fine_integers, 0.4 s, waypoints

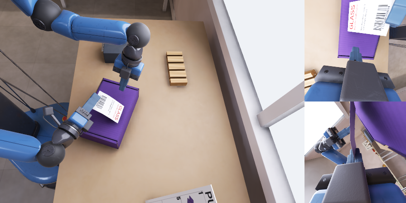R 463 -12 157, 29 95 -8, -46 7 -88, 4. L 543 71 129, -20 -27 -94, -97 17 16, 0. Base. Camera 659 -323 769, 1 48 -88, 99 14 8
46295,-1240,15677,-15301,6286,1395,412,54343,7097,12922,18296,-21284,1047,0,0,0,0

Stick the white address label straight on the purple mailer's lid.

46340,-1262,15642,-15296,6284,1383,0,54408,4860,13667,17107,-19832,655,0,-34,-1,-1
